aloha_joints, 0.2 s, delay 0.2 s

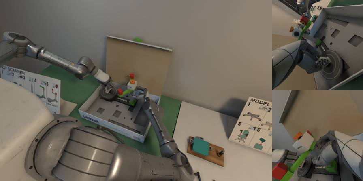R joints 20 39 -38 98 91 -14 32, 637 -98 972, 3 97 -24, 100 -3 1, 38, tips 14 24 134, 26 78 135, 7 78 135, -11 43 70. L joints 68 52 -96 104 64 -20 -20, 637 108 948, 34 1 -94, 2 100 2, 21, tips 15 -32 134, 26 -69 135, 7 -69 135, -11 -44 71. Torso joints 875. Base. Camera 19 -368 1678, 65 26 -72, 39 -92 2
[1.184, 0.906, -1.674, 1.821, 1.109, -0.357, -0.343, 0.20, 0.015, -0.032, 0.134, 0.026, -0.069, 0.135, 0.007, -0.069, 0.135, -0.011, -0.044, 0.071, 0.346, 0.684, -0.664, 1.708, 1.585, -0.242, 0.558, 0.36, 0.014, 0.024, 0.134, 0.026, 0.078, 0.135, 0.007, 0.078, 0.135, -0.011, 0.043, 0.070, 0.875, 0.000, 0.000, 0.000]

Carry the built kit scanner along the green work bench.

[1.291, 0.959, -1.668, 1.895, 1.202, -0.387, -0.278, 0.39, 0.014, -0.021, 0.134, 0.026, -0.080, 0.135, 0.007, -0.080, 0.135, -0.011, -0.043, 0.071, 0.338, 0.740, -0.679, 1.738, 1.391, -0.268, 0.715, 0.50, 0.013, 0.017, 0.134, 0.026, 0.084, 0.135, 0.007, 0.084, 0.135, -0.011, 0.043, 0.071, 0.874, 0.000, 0.000, 0.000]
